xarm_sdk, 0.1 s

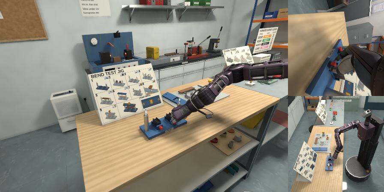R 595 48 37, 47 -30 -83, 54 84 0, 5, tips 13 27 104, 13 50 105, 5 38 53, -9 36 47, -18 36 42. Base. Camera 427 623 472, 46 -78 -43, -87 -48 -6
arm.set_servo_cartesian([594.8, 48.0, 36.8, 179.7, 33.7, 147.1])
arm.set_gripper_position(51)
arm.move_thumb(13.2, 26.6, 104.3)
arm.move_index(13.1, 50.4, 105.3)
arm.move_middle(5.1, 37.7, 52.9)
arm.move_ring(-8.6, 36.1, 46.9)
arm.move_little(-18.3, 35.6, 42.5)
base.move(0.0, 0.0, 0.0)

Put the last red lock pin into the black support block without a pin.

arm.set_servo_cartesian([595.1, 47.8, 36.8, 179.7, 33.8, 147.1])
arm.set_gripper_position(82)
arm.move_thumb(13.2, 23.5, 104.3)
arm.move_index(13.1, 53.5, 105.4)
arm.move_middle(5.0, 37.2, 53.5)
arm.move_ring(-8.9, 35.5, 46.8)
arm.move_little(-17.9, 35.6, 42.4)
